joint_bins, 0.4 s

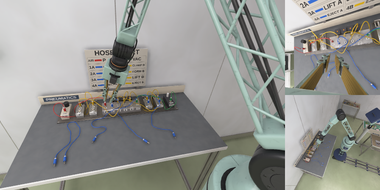R joints 61 35 120 41 8 6, 422 -652 193, 24 -25 -94, -92 26 -30, 23. Torso joints 238. Base. Camera 433 107 721, -23 -80 -56, -97 25 5

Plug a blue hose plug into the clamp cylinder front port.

133 144 106 120 190 150 69 128 128 128 128
